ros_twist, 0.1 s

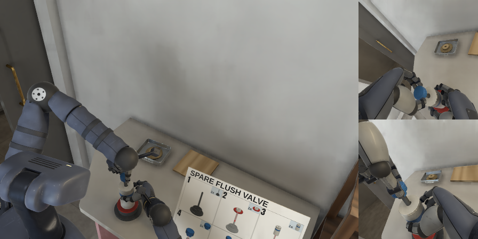R 414 84 112, -20 83 -52, 97 24 1, 32, tips 21 14 124, 15 78 125, 6 45 63, -10 43 56, -22 41 51. L 411 90 204, 0 0 -100, -53 -85 0, 26, tips 16 -27 124, 23 -68 125, 6 -69 124, -10 -41 64, -21 -39 58. Base. Camera -128 -455 1078, 67 41 -63, 55 -84 4

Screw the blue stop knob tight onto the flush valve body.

right_twist: {linear: {x: 0.000, y: 0.000, z: 0.000}, angular: {x: 0.00, y: 0.00, z: 0.00}}
right_gripper: {position: 0.017}
right_thumb: {thumb_x: 0.000, thumb_y: 0.000, thumb_z: 0.000}
right_index: {index_x: 0.000, index_y: 0.000, index_z: 0.000}
right_middle: {middle_x: 0.000, middle_y: 0.000, middle_z: 0.000}
right_ring: {ring_x: 0.000, ring_y: 0.000, ring_z: 0.000}
right_little: {little_x: 0.000, little_y: 0.000, little_z: 0.000}
left_twist: {linear: {x: 0.002, y: 0.001, z: -0.004}, angular: {x: 0.00, y: 0.01, z: -2.07}}
left_gripper: {position: 0.011}
left_thumb: {thumb_x: 0.002, thumb_y: -0.018, thumb_z: -0.008}
left_index: {index_x: 0.000, index_y: 0.000, index_z: 0.000}
left_middle: {middle_x: 0.000, middle_y: 0.000, middle_z: 0.000}
left_ring: {ring_x: 0.000, ring_y: 0.000, ring_z: -0.017}
left_little: {little_x: 0.003, little_y: 0.000, little_z: -0.009}
cmd_vel: {linear: {x: 0.000, y: 0.000}, angular: {z: 0.00}}
